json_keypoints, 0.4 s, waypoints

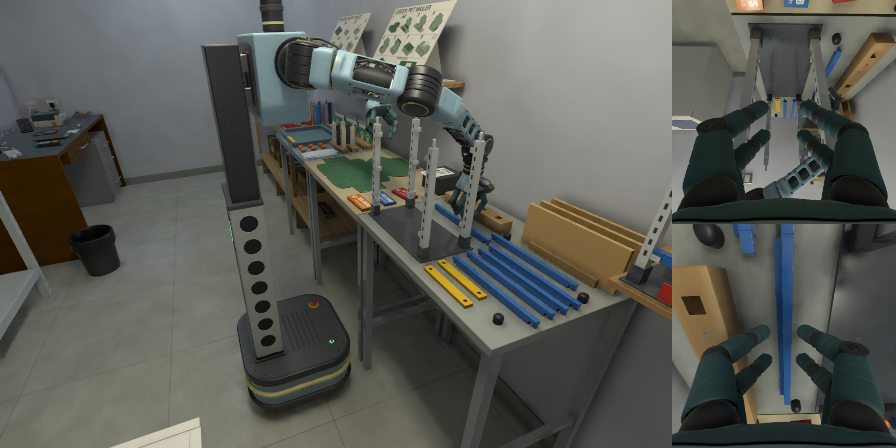R 551 -316 837, 0 1 -100, -100 3 0, 27, tips 19 -22 131, 19 21 131, -19 22 131, -19 -22 131. L 393 -50 1048, 0 -64 -77, 100 0 0, 32, tips 19 24 131, 19 -24 131, -19 -24 131, -19 23 131. Base. Camera -186 -1124 1350, 30 83 -47, 93 -35 -3
{"right": {"points": [550.9, -316.1, 957.2, 574.6, -316.2, 837.2, 527.4, -314.8, 837.2], "thumb": [18.6, -22.0, 130.9], "index": [18.6, 21.5, 130.6], "middle": [-18.6, 21.9, 131.3], "ring": [-18.6, -22.0, 131.0]}, "left": {"points": [392.9, 26.5, 1140.6, 418.9, -50.1, 1048.3, 367.4, -50.2, 1048.2], "thumb": [18.7, 23.9, 131.1], "index": [18.6, -23.9, 130.9], "middle": [-18.6, -23.6, 131.0], "ring": [-18.6, 23.5, 131.1]}, "base": [0.0, 0.0, 0.000]}

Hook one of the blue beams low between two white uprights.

{"right": {"points": [550.1, -316.5, 915.0, 574.1, -316.6, 795.1, 526.6, -315.3, 795.0], "thumb": [18.6, -21.8, 131.3], "index": [18.6, 22.1, 131.2], "middle": [-18.6, 22.3, 131.4], "ring": [-18.6, -21.8, 131.5]}, "left": {"points": [393.6, 27.3, 1141.1, 419.8, -49.4, 1048.8, 368.0, -49.4, 1048.7], "index": [18.6, -24.2, 130.9], "middle": [-18.6, -23.6, 130.5], "ring": [-18.6, 23.7, 131.1]}, "base": [-0.1, -0.2, 0.000]}
